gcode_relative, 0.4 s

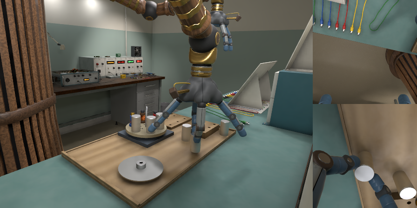R 640 -239 75, 0 0 -100, 1 100 0, 27, tips 0 -24 179, 138 0 164, 0 22 178, -139 0 163. L 778 326 338, 0 0 -100, 37 -93 0, 195, tips 0 110 179, 110 0 179, 0 -110 179, -110 0 179. Camera 548 -838 330, -5 96 -26, 100 6 3

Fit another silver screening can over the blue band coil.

T1 G91 G1 X-49.0 Y-7.5 Z33.5 A-0.1 B-0.1 C-10.7 S12.3
T1 M100 (index) -6.0 0.0 4.2
T1 M100 (middle) 0.0 -1.0 0.0
T1 M100 (ring) 9.4 0.0 6.2
